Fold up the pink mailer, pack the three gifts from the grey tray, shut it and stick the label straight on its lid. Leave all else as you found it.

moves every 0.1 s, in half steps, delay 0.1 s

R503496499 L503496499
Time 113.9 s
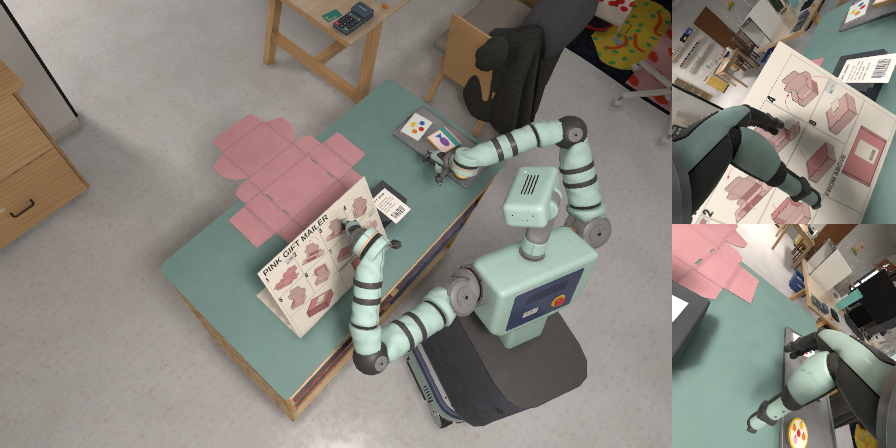C564 R599823460500600500461500592080t513490603i518589604m503590605e679758451 L531802385501600500539500408081t513510603i518411604m503410605e542803306

R503488497 L503488497e501490496
R504470495502500501500e501478492 L506472494502500501500e509464486
R504452493e501460485 L507454492e511442480
R506446496e501454484 L506446494e507434485
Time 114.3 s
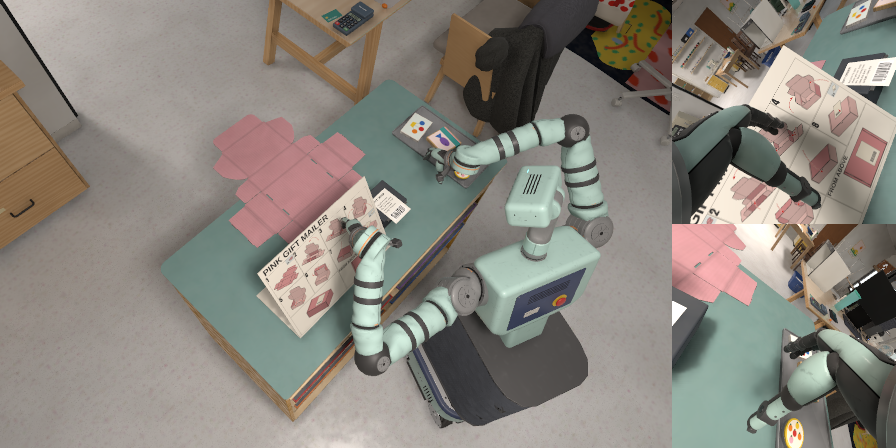C564 R599819460500600501461500592080t513490603i518589604m503590605e680755450 L531798384501600501539500408081t513510603i518411604m503410605e543800304

R504452499e500458487 L503450499e503438492
R501464503e497466491 L501460504e499446496
R500478506e494474494 L500474506e497458497
R500496506498500499500e494492500 L500492506498500499500
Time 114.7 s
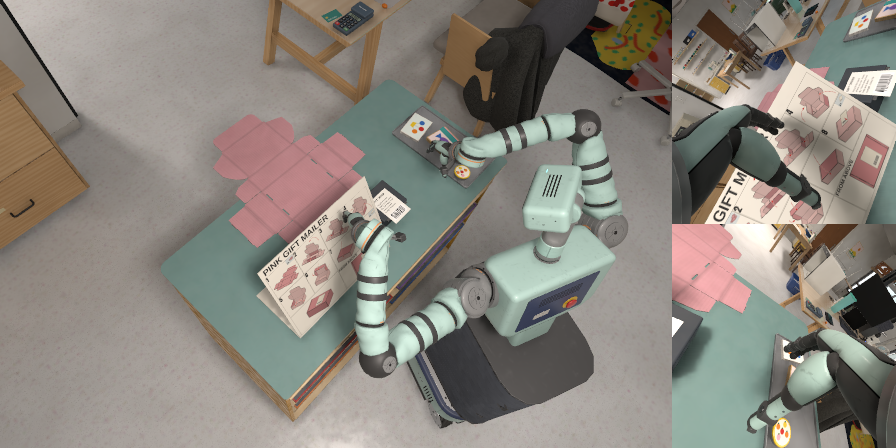C564 R599809459500600501461499592080t513490603i518589604m503590605e680745446 L531788384501600501539500408081t513510603i518411604m503410605e544786302

hold
L502498501
R503494499
hold
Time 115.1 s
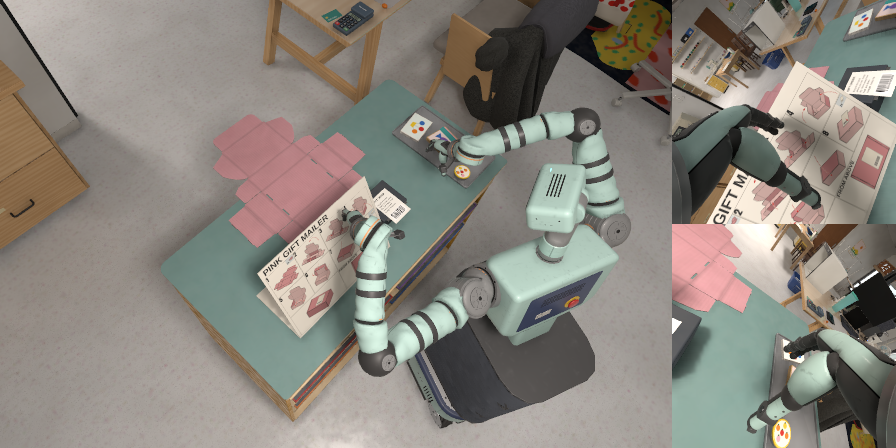C564 R598810460501600500461501592080t513490603i518589604m503590605e680744447 L531788385502600500539499408081t513510603i518411604m503410605e543784302

hold
R503498492497500501500
R501508485489500503500
R499518472479498506500
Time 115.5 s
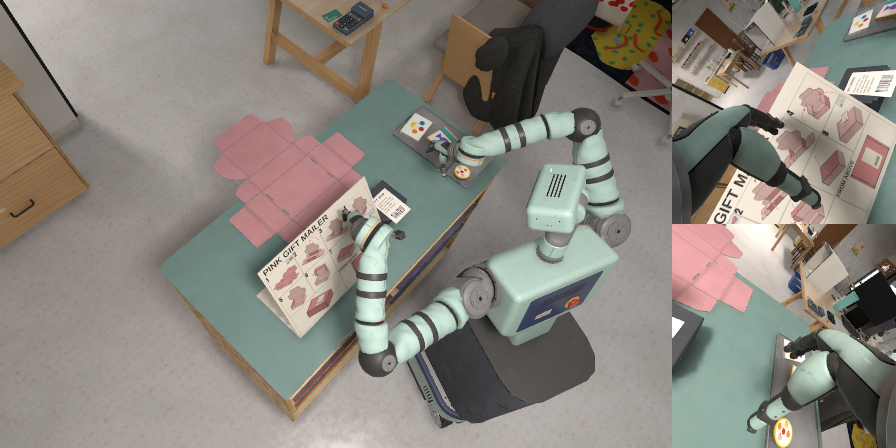C564 R598810459500600498461502592080t513490603i518589604m503590605e680744447 L531788385501600500539500408081t513510603i518411604m503410605e543784302

R499526458468498508500e503522522
R498530442457500509500e506528527
R497528427446500511500e508538534
R494522416434502516500e514548540
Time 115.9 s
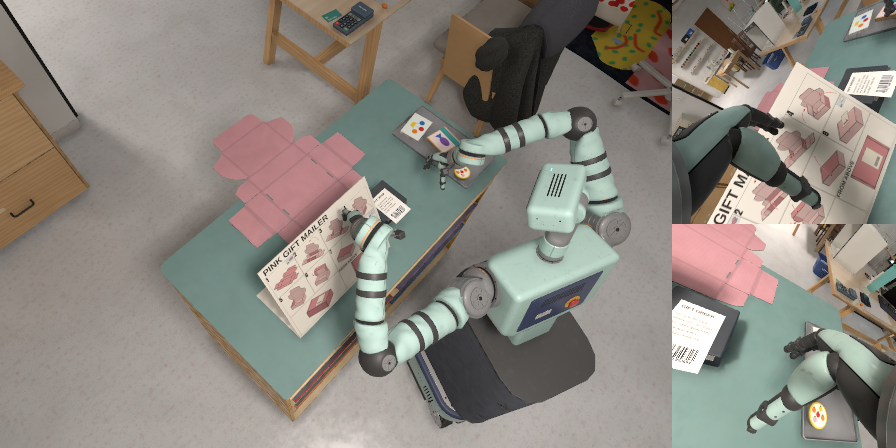C564 R597817447495596471460525588080t513490603i518589604m503590605e681749451 L531788385501600500539500408081t513510603i518411604m503410605e544784302

R492510409424506519500e518560546
R494490405415510520500e522566547
R494466410408514522500e528578549
R494440422399520523500e535584547
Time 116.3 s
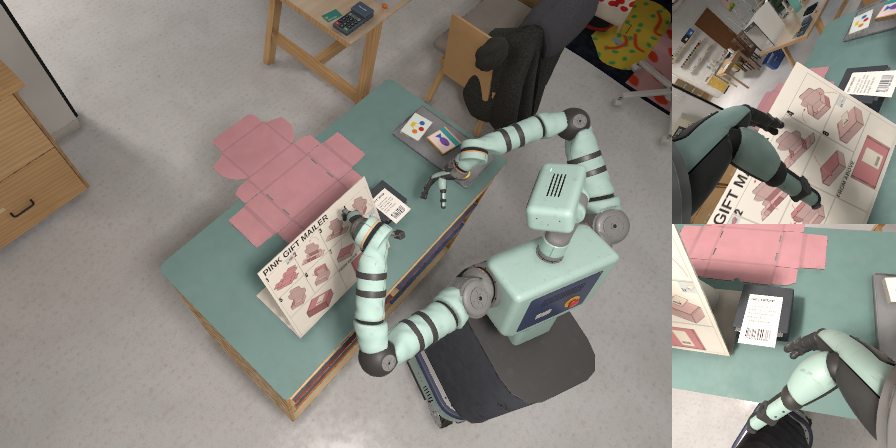C564 R595816426480562424458565564080t513490603i518589604m503590605e685760461 L531788385501600500539500408081t513510603i518411604m503410605e544784302

R495416446393526523500e542596546
R499396478387532521500e548600539
R506386519382538518500e556606534
R515386564379542514500e563612525
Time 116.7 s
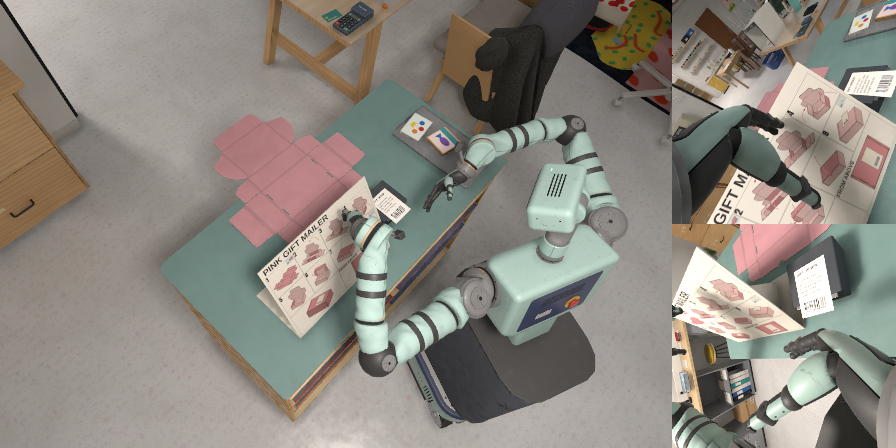C564 R593795417457486411454588508080t513490603i518589604m503590605e694778470 L531788385501600500539500408081t513510603i518411604m503410605e544784302

R525400608375546509500e571616515
R539424644372548504500e577614503
R556460666374550498500e583612490
R573500678376548492500e587608479
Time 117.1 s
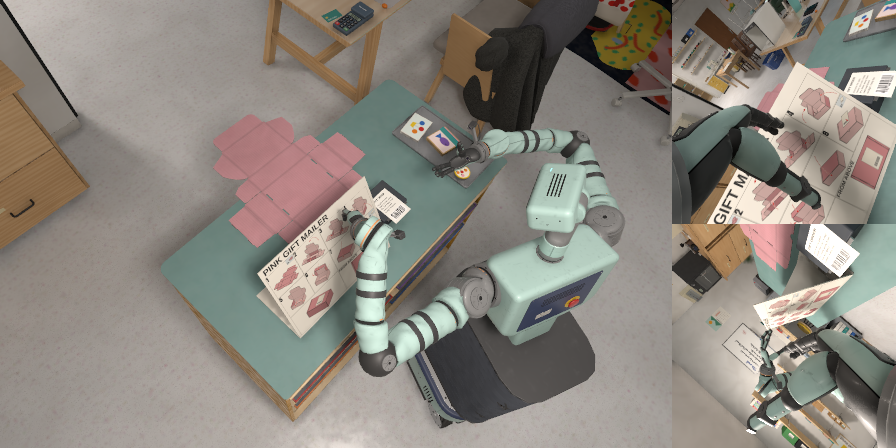C564 R598774444436427476443566451080t513490603i518589604m503590605e709800473 L531788385501600500539500408081t513510603i518411604m503410605e544784302

R588542677375544488500
R600580660377540482500e592590457
R613608630380534479500e594578447
R619626591386528477500e592568438
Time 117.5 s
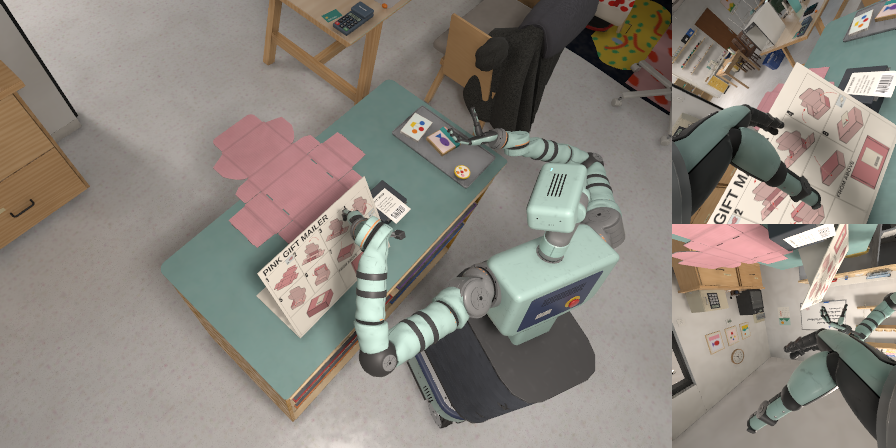C564 R617787484433454559429518432080t513490603i518589604m503590605e730820467 L531788385501600500539500408081t513510603i518411604m503410605e544784302

R624634552392522477500e590554431
R622632513397514474500e587540428
R616624480403508474500e581526428
R612608449410502474500e577514429
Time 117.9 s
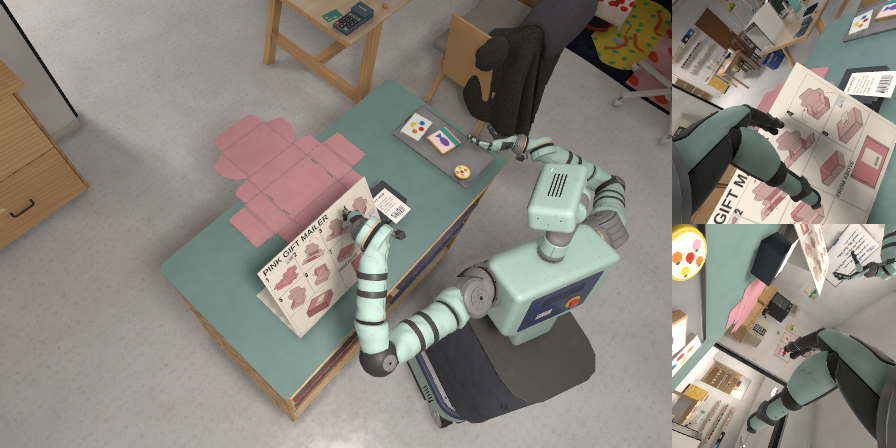C564 R643818493441525577419482444080t513490603i518589604m503590605e751831453 L531788385501600500539500408081t513510603i518411604m503410605e544784302

R605588425416498474500e572502429
R596568408422492476500e565490433
R587548398427488478500e559482437
R579532396435486480500e548478444
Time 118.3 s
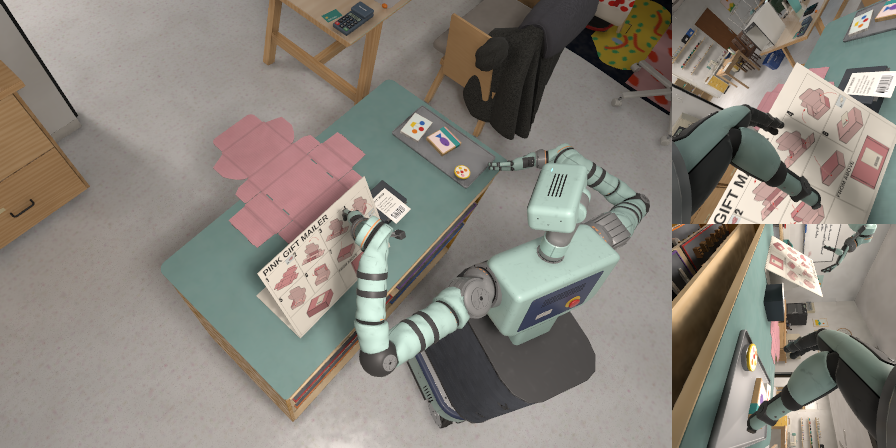C564 R665838475448574544416466457080t513490603i518589604m503590605e767832437 L531788385501600500539500408081t513510603i518411604m503410605e544784302

R570516397441484482500e542474451
R563504399446482484500e535470457
R556494407454480485500e531470464
R549488417460482489500e525472470
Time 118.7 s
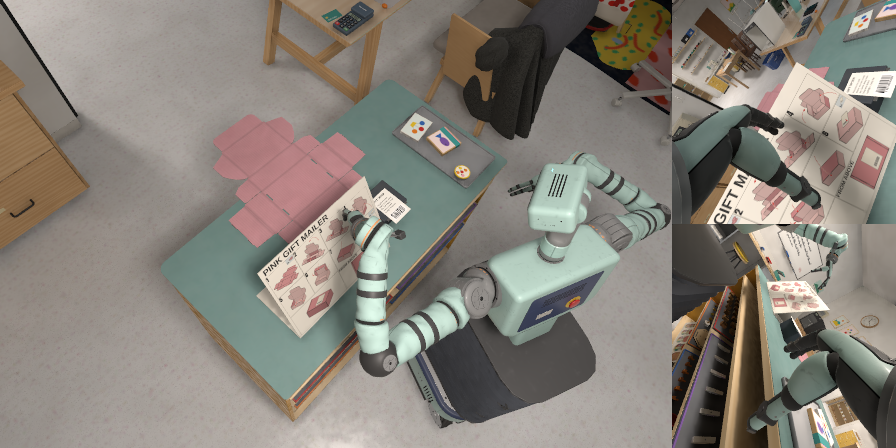C564 R680842452456590503416460463080t513490603i518589604m503590605e777827425 L531788385501600500539500408081t513510603i518411604m503410605e543784302

R541484429465484490500e521472475
R535482440471484492500e515476482
R529482451478486495500
R521486463482490496500
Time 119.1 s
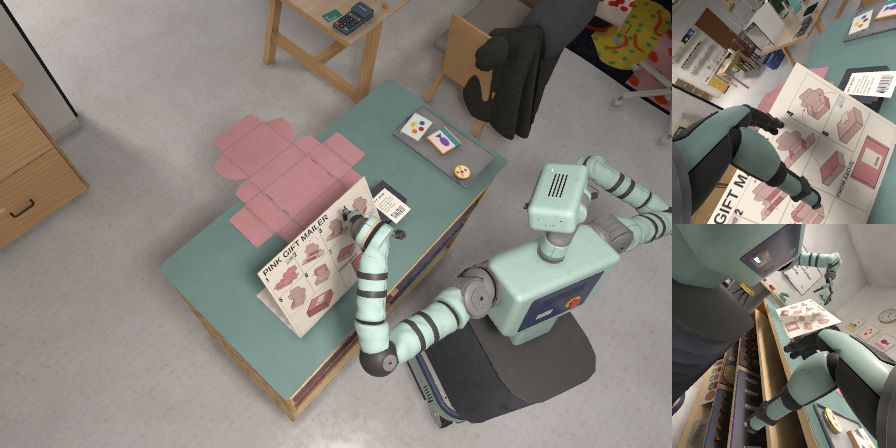C564 R689839437464590477418457463080t513490603i518589604m503590605e782821418 L531788385501600500539500408081t513510603i518411604m503410605e543784302

R512490477489494496500
R506494487494496498500
R504496495
hold
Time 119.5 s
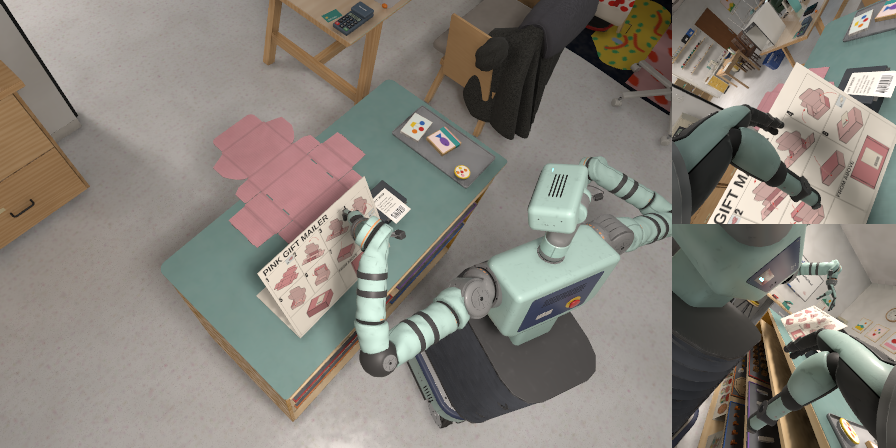C564 R692837432466589469418456462080t513490603i518589604m503590605e783819417 L531788385501600500539500408081t513510603i518411604m503410605e543784302

hold
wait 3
R501496496
hold
R503496499
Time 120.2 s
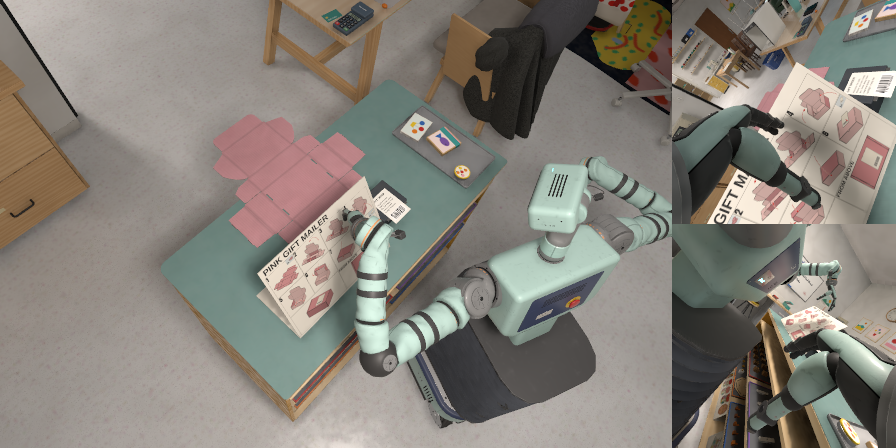C564 R692837432466589469418456462080t513490603i518589604m503590605e783819417 L531788385501600500539500408081t513510603i518411604m503410605e543784302

hold
hold
R501498498
L503502499500502500500
L505512504501506498500e494514504
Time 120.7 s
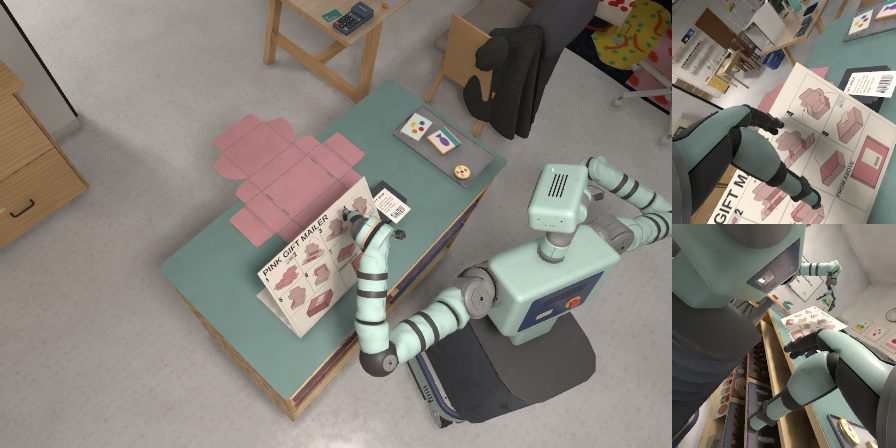C564 R692837432466589469418456462080t513490603i518589604m503590605e783818416 L531788385501600500539500408081t513510603i518411604m503410605e543784302

L508522509502512494500e491524508
L512532515503518491500e491528509
L518542521504522489500e487536513
L527548528506528489500e485542518
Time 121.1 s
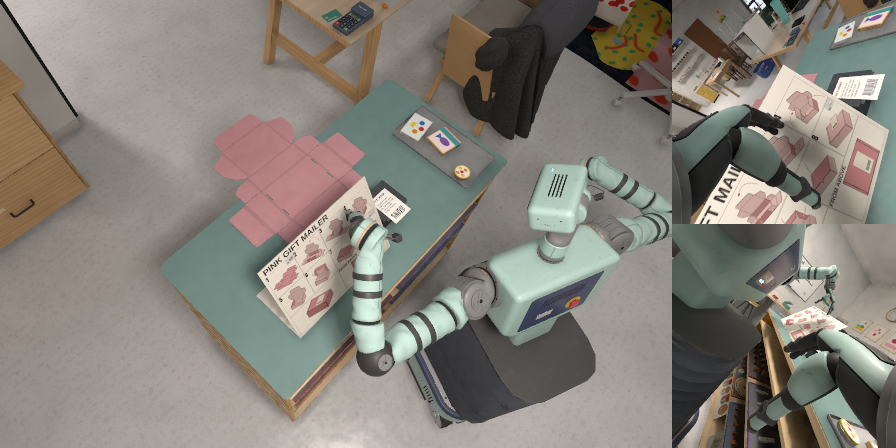C564 R692837432466589469418456462080t513490603i518589604m503590605e783819417 L533794388507600501529499404081t513510603i518411604m503410605e542788303

L536552537506534487500e482548523
L546554545509538484500e478554535
Re500500500 L559552551512544483500e477556543
L570552557512548483500e477556551
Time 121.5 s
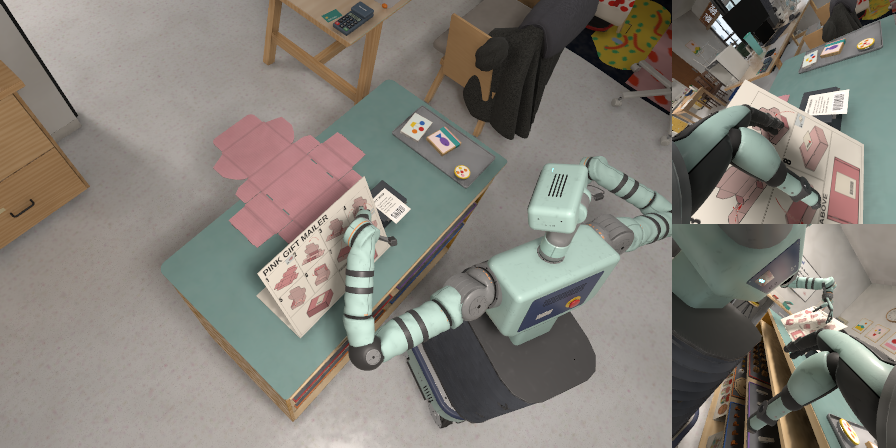C564 R692837432466589469418456462080t513490603i518589604m503590605e783818416 L542806397518598504502504400081t513510603i518411604m503410605e538799308

L580546558513550485500e477550558
L589538557515550486500e479546563
L594530553516550489500e481542570
L597522545516548491500e484532575
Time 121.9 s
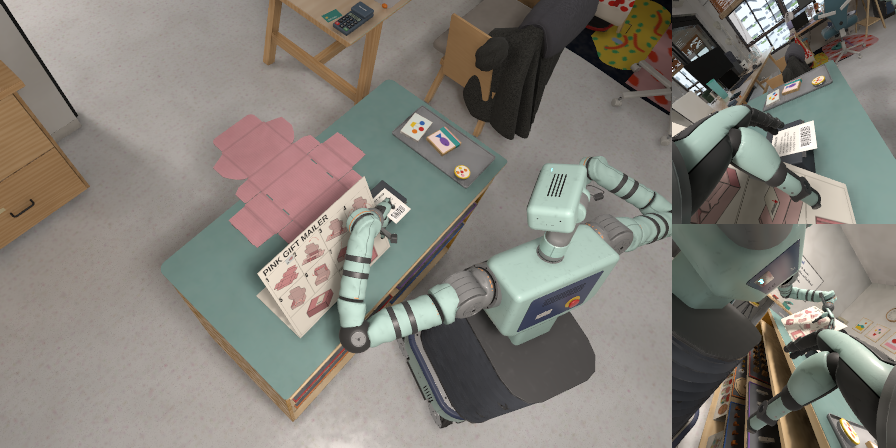C564 R692837432466589469418456462080t513490603i518589604m503590605e783819417 L561817410530595505466515407081t513510603i518411604m503410605e533809321

L595518538514546490500e486524573
L587514529513542492500e489516566
L577510522513536494500e493512559
L565506513510530495500e496508551
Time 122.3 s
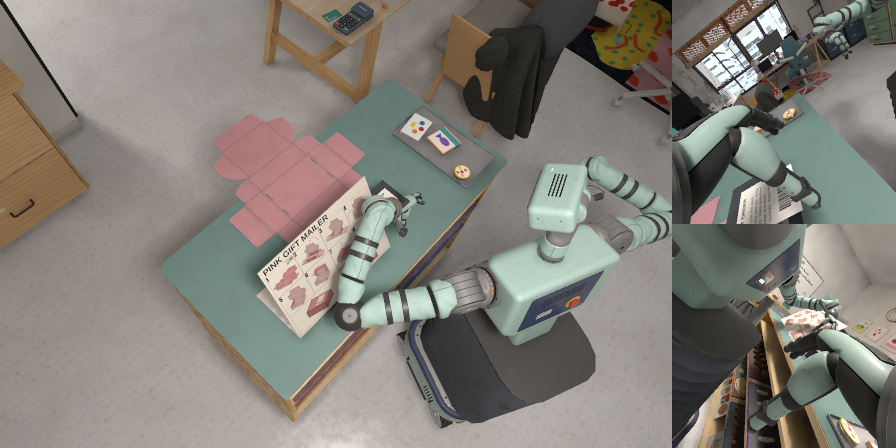C564 R692837432466589469418456462080t513490603i518589604m503590605e784818416 L581821419536593503439526425081t513510603i518411604m503410605e530814336

L552502507508524496500e497502541
L537502502505516497500e499502529
L519498500503508499500
L507498498
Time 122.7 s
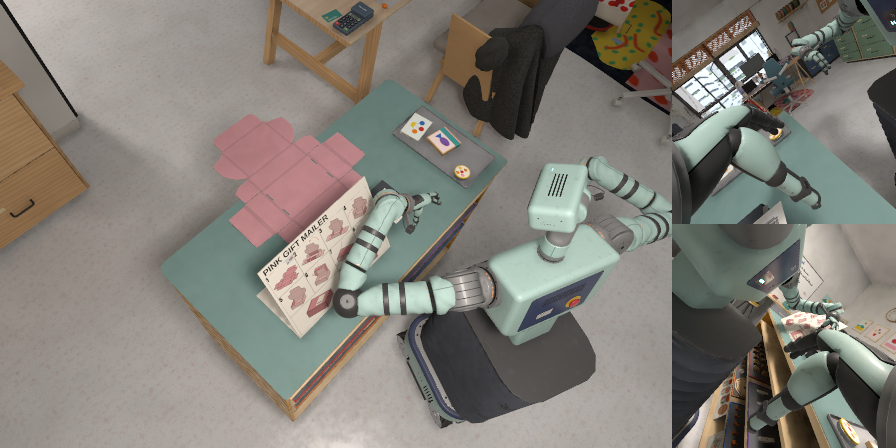C564 R692837432466589469418456462080t513490603i518589604m503590605e784818416 L591822421538592501428530438081t513510603i518411604m503410605e529815345

hold
hold
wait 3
L499494496
hold
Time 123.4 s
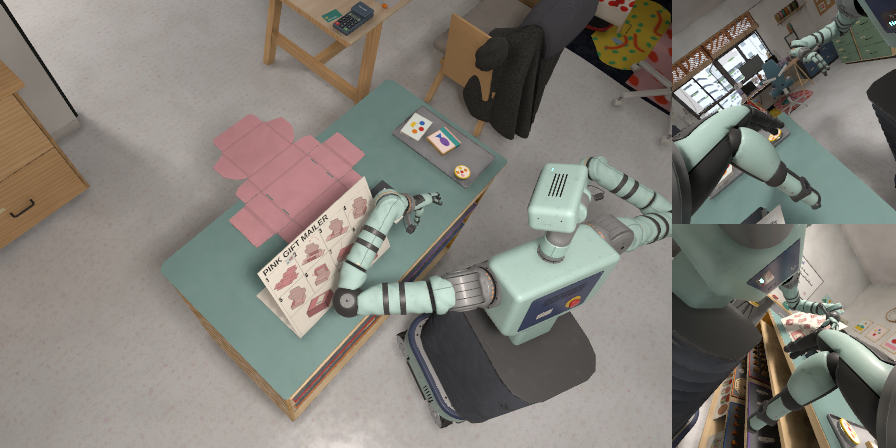C564 R692837432466589469418456462080t513490603i518589604m503590605e784818416 L591822421539592501428531438081t513510603i518411604m503410605e529815346

hold
hold
B499502501
B497507503
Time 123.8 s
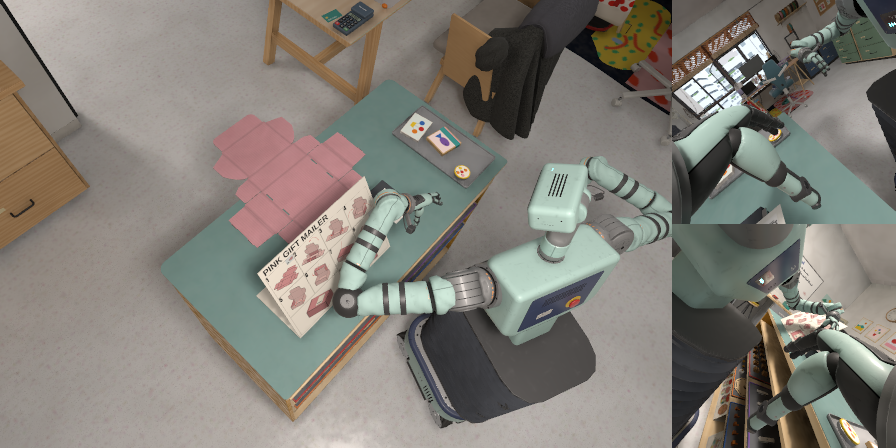C564 R692837432466589469418456462080t513490603i518589604m503590605e784818416 L591822420539592501428531438081t513510603i518411604m503410605e529814345

B493514507
B489522511
B486529514
B483535517
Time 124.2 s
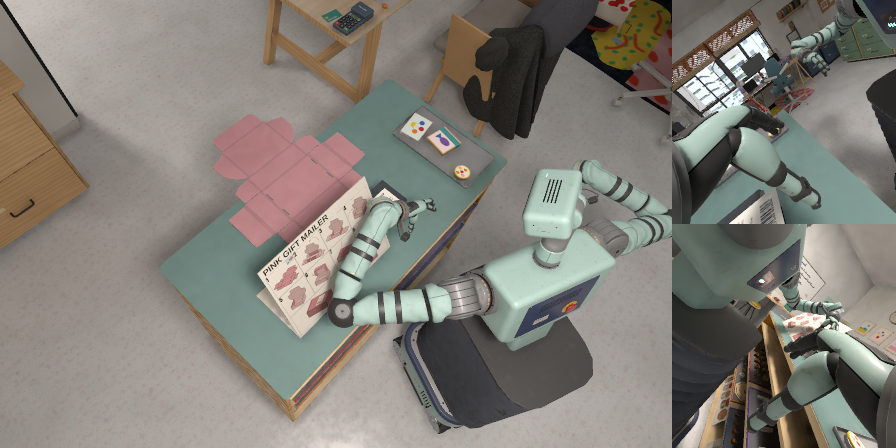C564 R685837427467589468419456460080t513490603i518589604m503590605e778818414 L584822413538592502430530436081t513510603i518411604m503410605e525814337

B479541520
B476547523
B474552525
B473555527
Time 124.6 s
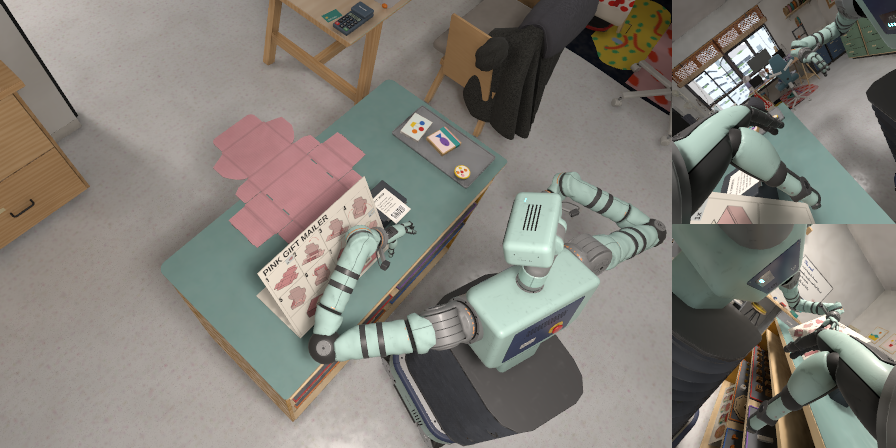C564 R666837411469589466422456455080t513490603i518589604m503590605e761818405 L567822391538592504434530432081t513510603i518411604m503410605e513814314

B471558528
B469561529
B469562530
B469562531
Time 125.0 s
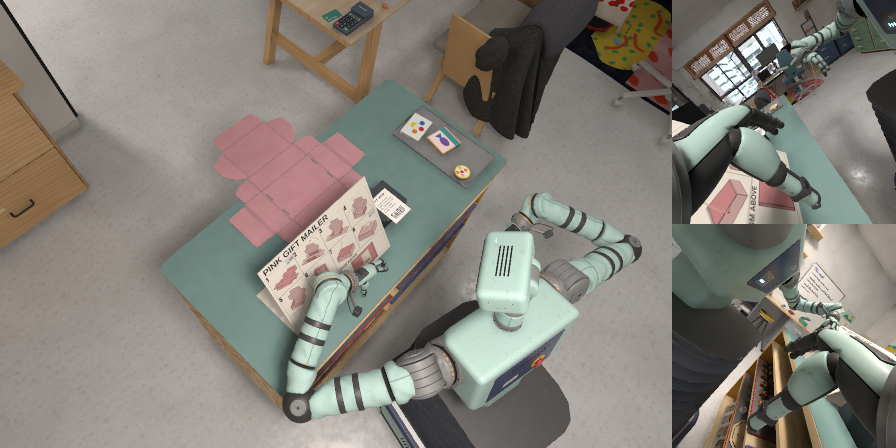C564 R642837388472589464426456449080t513490603i518589604m503590605e738818391 L545822359538592508440531426081t513510603i518411604m503410605e498814279

B469561530
B469560529
B470558528
B473554527
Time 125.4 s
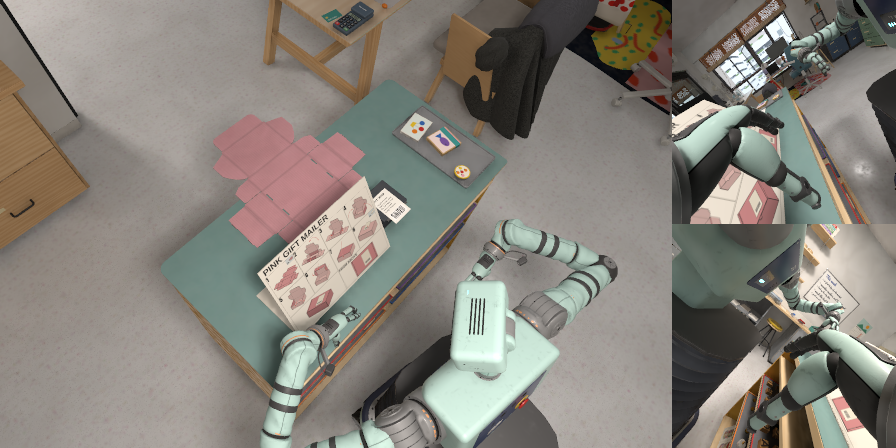C564 R619837362476589461431456442080t513490603i518589604m503590605e715818374 L525822324537592511447531421081t513510603i518411604m503410605e487814240

B475550525
B477545522
B480540519
B483534517
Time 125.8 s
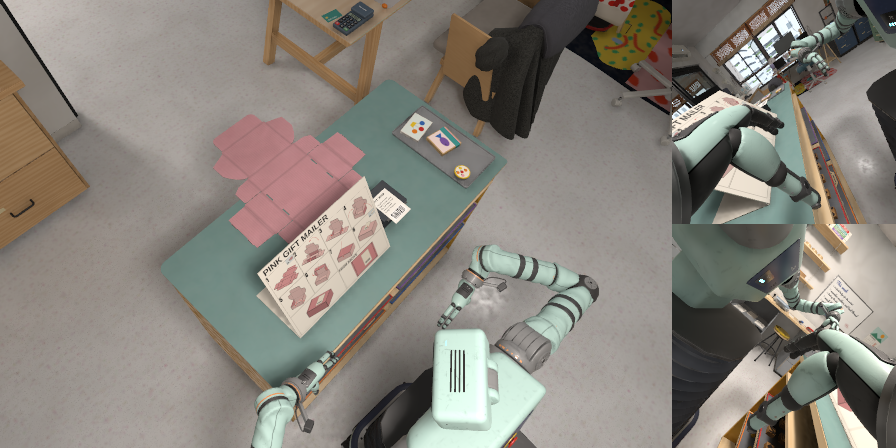C564 R603837340479589460436456437080t513490603i518589604m503590605e697818358 L512822295536592514453531417081t513510603i518411604m503410605e480815207

B487527513
B490520510
B494513506
hold
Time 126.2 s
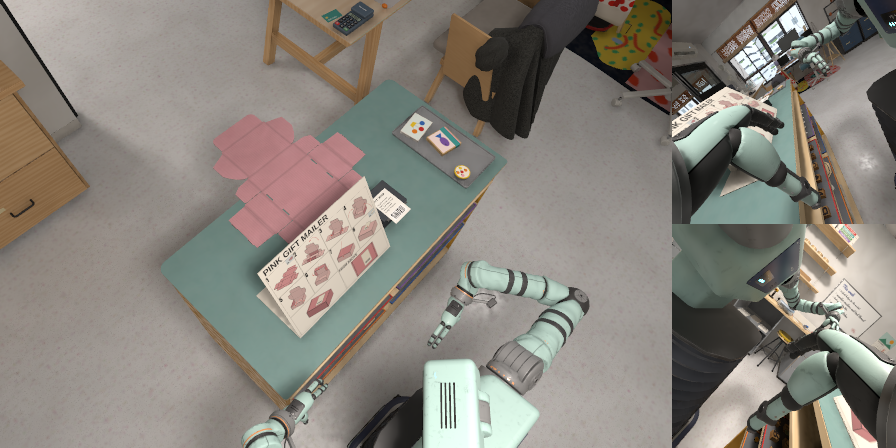C564 R595837328480589459438456435080t513490603i518589604m503590605e687818349 L506822280536592515456531416081t513510603i518411604m503410605e477815189

hold
hold
hold
hold
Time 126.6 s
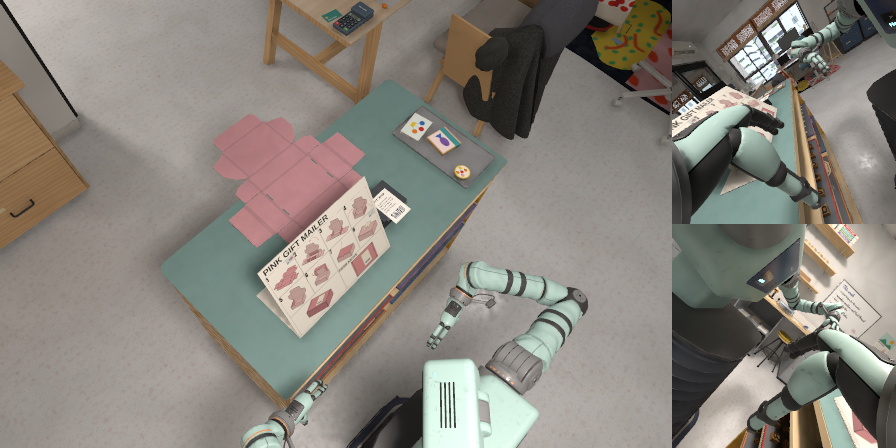C564 R595837329480589459438456435080t513490603i518589604m503590605e686818348 L506822280535592515456531415081t513510603i518411604m503410605e476815187

hold
hold
hold
hold
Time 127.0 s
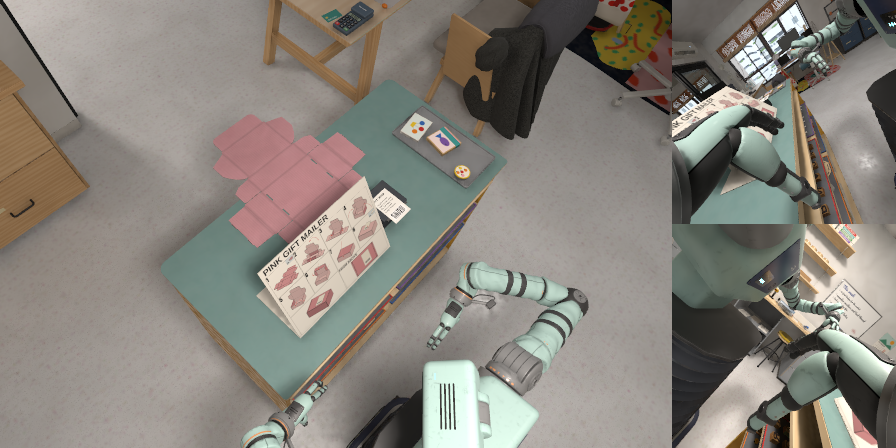C564 R595837328480589459438456435080t513490603i518589604m503590605e686818348 L506822280535592515456531415081t513510603i518411604m503410605e476814187

B500502499
B500506496
B500510492
B501514489
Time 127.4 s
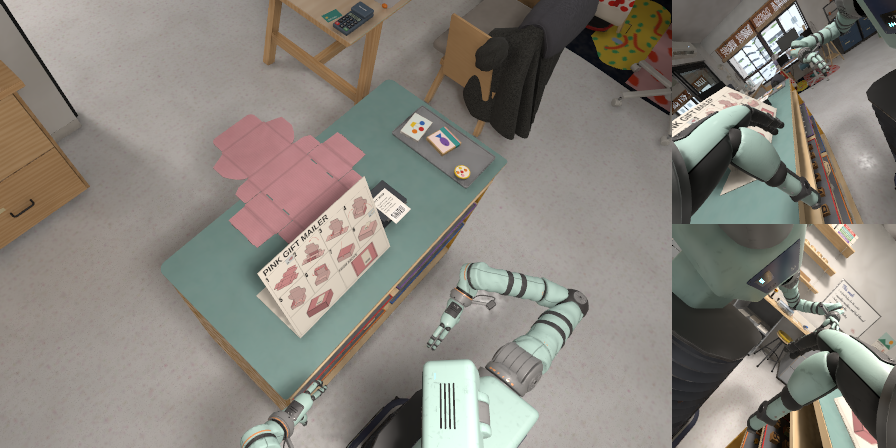C564 R595837327480589459438456435080t513490603i518589604m503590605e686818346 L506822280535592515456530416081t513510603i518411604m503410605e475814187

B501519486
B501523482
B501527479
B502531476
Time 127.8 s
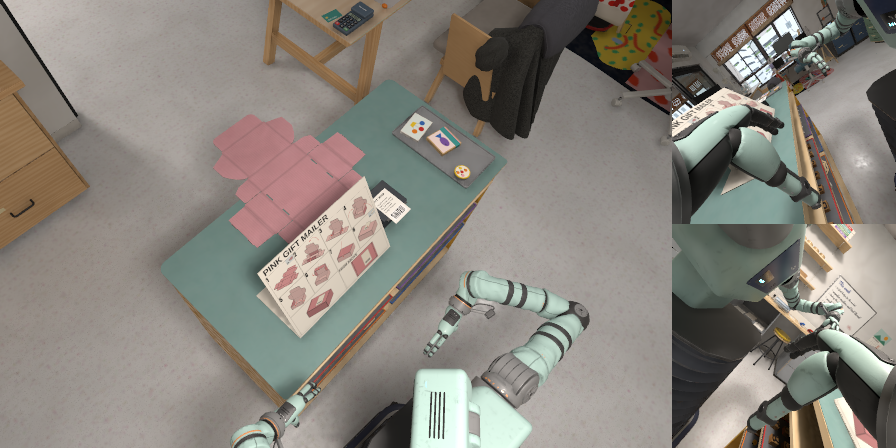C564 R593837322478589460435456438080t513490603i518589604m503590605e685818338 L501822278536592513452531418081t513510603i518411604m503410605e467815187

B502535473
B502538470
B502542467
B503546464
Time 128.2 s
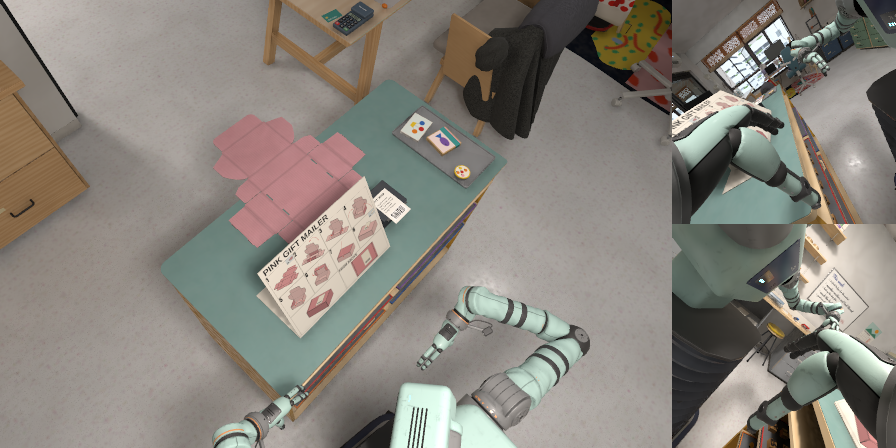C564 R587837312474589462430456444080t513490603i518589604m503590605e681818321 L492822277537592510445531423081t513510603i518411604m503410605e451814188

B504550462
B504553460
B504555457
B504558455
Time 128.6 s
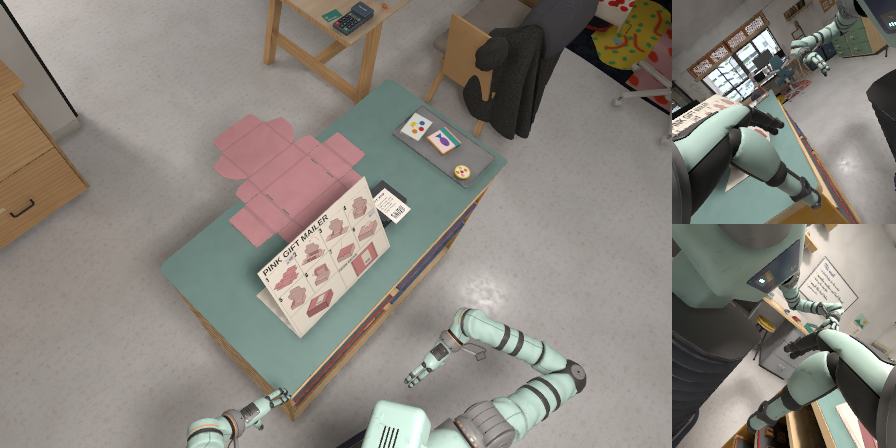C564 R578837299470589465423456453080t513490603i518589604m503590605e672818297 L480822275538592505436531430081t513510603i518411604m503410605e429815193

B504561453
B504563451
B505565449
B505567448
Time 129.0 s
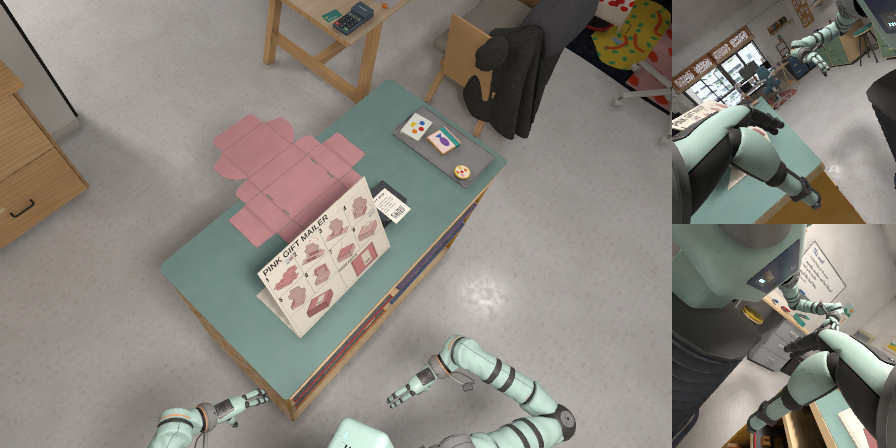C564 R566837284465589470417456465080t513490603i518589604m503590605e659818270 L465822276538592500426531440081t513510603i518411604m503410605e403814201

B506569447
B506571446
B506572444
B506572443
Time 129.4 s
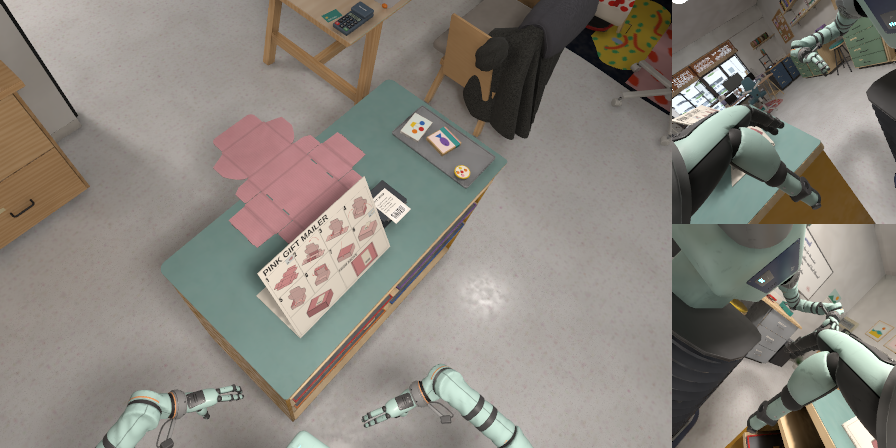C564 R549837271461589476413456479080t513490603i518589604m503590605e638818242 L448822279538592493417531453081t513510603i518411604m503410605e375815216

B506573443
B506574443
B506574443
B506574443
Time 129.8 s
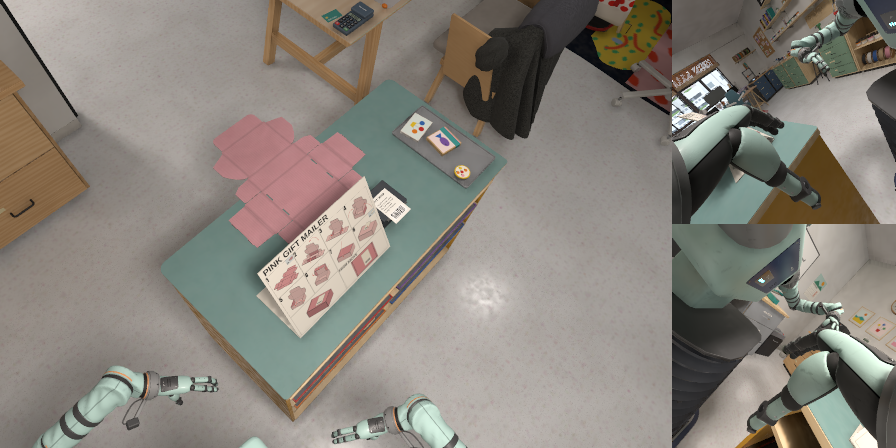C564 R529837260457589484410456495080t513490603i518589604m503590605e612818215 L431822286536592487410531468081t513510603i518411604m503410605e348815236

B506574443
B506573443
B506573443
B506571444
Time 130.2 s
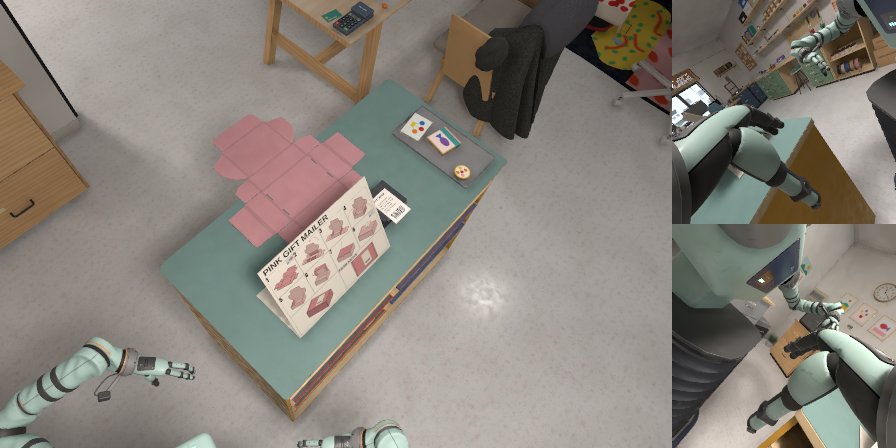C564 R507837253455589491411456511080t513490603i518589604m503590605e581818194 L415822295533592481406531485081t513510603i518411604m503410605e325815261

B506570446
B505569447
B505567448
B505565450
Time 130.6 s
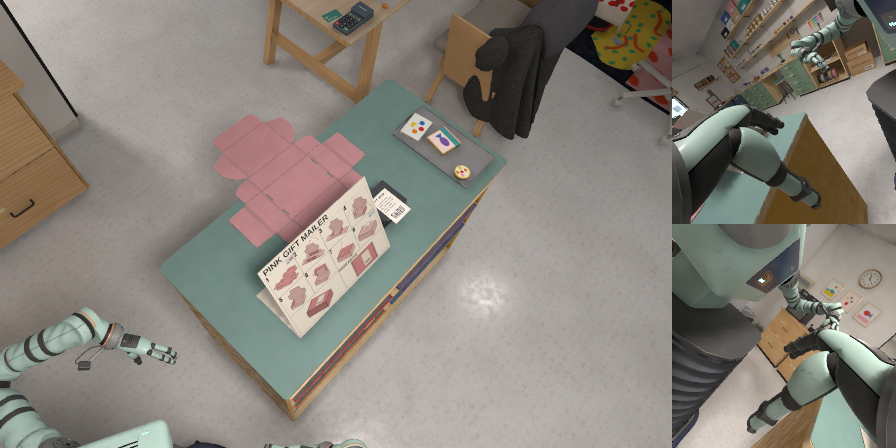C564 R485837249454589499414456525080t513490603i518589604m503590605e548818179 L402822307530592475405531501081t513510603i518411604m503410605e307815288

B505563452
B504560453
B504557455
B504555457
